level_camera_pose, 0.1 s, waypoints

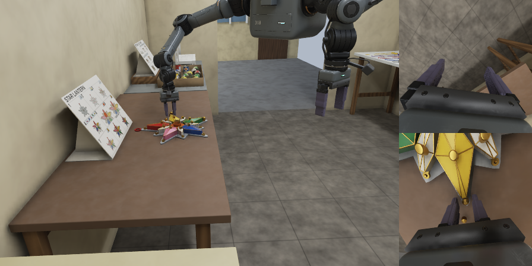R -176 513 1495, 0 100 0, -96 0 -29, 32. L 401 301 873, 0 100 0, -81 0 -59, 94. Base. Camera 545, -1 39 92, 100 4 0
R456628624500600500404500471032 L600575468500600500419500441094 B500500500

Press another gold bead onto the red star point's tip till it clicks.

R456621629500600500402500481032 L600575468499600500419500441094 B500499500
